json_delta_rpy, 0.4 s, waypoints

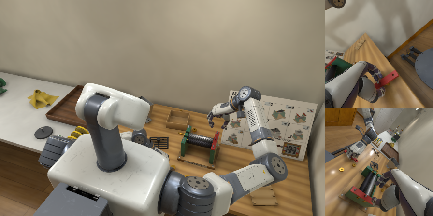R 605 -189 959, 2 3 -100, -3 100 3, 34, tips 15 22 125, 23 72 126, 6 71 125, -10 41 66, -21 39 59. L 391 24 760, 0 0 -100, 4 100 0, 26, tips 15 -28 123, 24 -69 125, 6 -69 125, -10 -40 66, -21 -39 59. Base. Camera -289 -301 1780, 71 31 -63, 38 -92 -3

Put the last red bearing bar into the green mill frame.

{"right": {"position": {"x": 0.0, "y": 0.0, "z": -0.1}, "rotation": {"roll": 0.1, "pitch": -0.1, "yaw": 0.0}, "thumb": {"thumb_x": 0.1, "thumb_y": -0.5, "thumb_z": 0.0}, "index": {"index_x": 0.0, "index_y": 0.7, "index_z": -0.4}, "middle": {"middle_x": 0.0, "middle_y": 0.8, "middle_z": 0.0}, "ring": {"ring_x": 0.0, "ring_y": 0.4, "ring_z": -0.3}, "little": {"little_x": 0.2, "little_y": 0.0, "little_z": -0.3}}, "left": {"position": {"x": 0.0, "y": 0.0, "z": -3.0}, "rotation": {"roll": 0.0, "pitch": -0.1, "yaw": 0.0}, "grip": 0.33, "thumb": {"thumb_x": -0.4, "thumb_y": 2.8, "thumb_z": 1.1}, "index": {"index_x": 0.4, "index_y": -0.4, "index_z": 0.4}, "middle": {"middle_x": 0.0, "middle_y": 0.4, "middle_z": 0.6}, "ring": {"ring_x": -0.1, "ring_y": -0.2, "ring_z": 0.8}, "little": {"little_x": 0.2, "little_y": 0.0, "little_z": 0.4}}, "base": {"forward": -0.1, "left": 0.1, "turn_left": 0.0}}
